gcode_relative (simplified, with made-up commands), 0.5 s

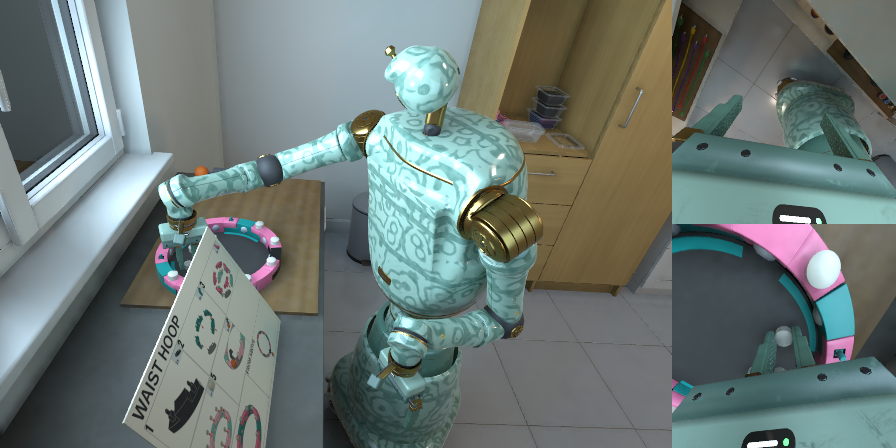R 601 -260 812, 0 1 -100, 100 -1 0, 23. L 254 237 690, 0 0 -100, 0 -100 0, 110. Base. Camera 697 665 1533, -42 -73 -54, -89 45 8

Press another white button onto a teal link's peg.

T1 G91 G1 X0.5 Y-0.1 Z18.7 A0.0 B0.0 C0.0 S0.0
